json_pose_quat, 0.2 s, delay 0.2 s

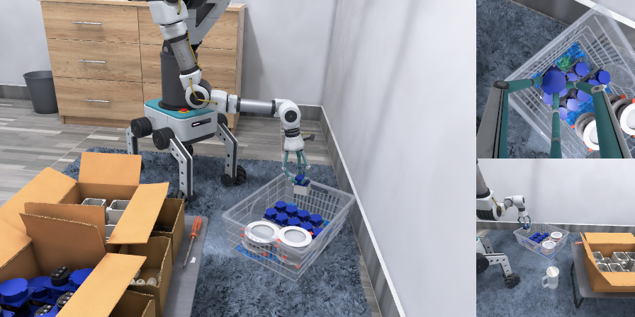R 590 150 196, 19 15 -97, 48 -88 -4, 33, tips 0 -33 199, 13 14 201, -13 9 199. Base. Camera 1321 -1021 915, -61 67 -42, 72 69 4
{"arm": {"position": [0.590, 0.150, 0.196], "rotation": [0.048, -0.962, -0.244, -0.109], "gripper": 0.033, "thumb": [0.000, -0.033, 0.199], "index": [0.013, 0.014, 0.201], "middle": [-0.013, 0.009, 0.199]}, "base": [0.000, 0.000, 0.000]}

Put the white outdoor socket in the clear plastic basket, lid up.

{"arm": {"position": [0.591, 0.160, 0.131], "rotation": [0.026, -0.960, -0.271, -0.065], "gripper": 0.018, "thumb": [0.000, -0.015, 0.195], "index": [0.003, -0.008, 0.194], "middle": [-0.013, 0.008, 0.199]}}
